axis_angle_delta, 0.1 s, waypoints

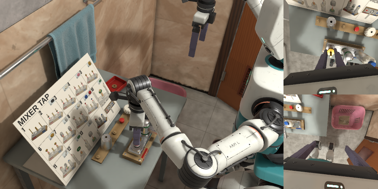R 389 -86 269, 0 0 -100, 0 -100 0, 128. L 444 354 98, 0 0 -100, 38 -92 0, 28. Camera 167 950 942, 30 -66 -69, -89 -45 4

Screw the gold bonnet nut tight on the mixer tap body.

right position: 0.0 0.1 0.0
left position: 0.0 0.0 0.0; rotation: 0.10 -0.02 -0.99 0.5; gripper: 4.6
